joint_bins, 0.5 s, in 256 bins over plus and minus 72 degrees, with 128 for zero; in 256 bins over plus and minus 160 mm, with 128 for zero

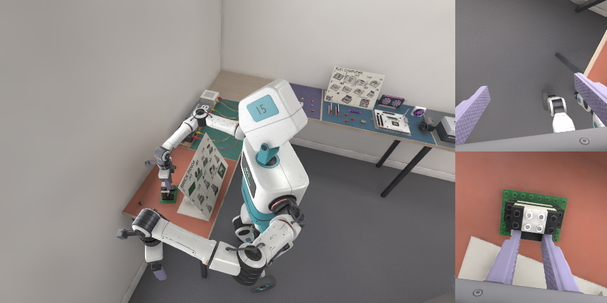R joints 90 43 -98 88 -90 82 57, 515 -239 904, 0 0 -100, -21 -98 0, 31. L joints 124 35 -111 71 -64 99 -147, 532 256 1149, 0 0 -100, 0 -100 0, 128. Torso joints 386. Base. Camera 400 601 2029, -17 -67 -73, -98 21 4

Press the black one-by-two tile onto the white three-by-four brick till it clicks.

127 128 128 127 127 127 128 57 128 128 128 128 128 128 128 255 128 128 128 128
